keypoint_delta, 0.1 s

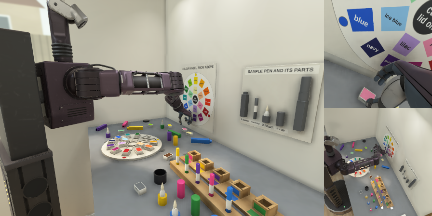R 141 293 994, -3 98 19, 98 -1 18, 37, tips 12 15 105, 20 64 105, 5 64 105, -8 33 56, -18 33 50. Base. Camera 349, 0 19 98, 100 1 0

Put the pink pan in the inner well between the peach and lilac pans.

R500508500496501499505501501t500499500i500500500m500501500r500500500l500500500 B500500500
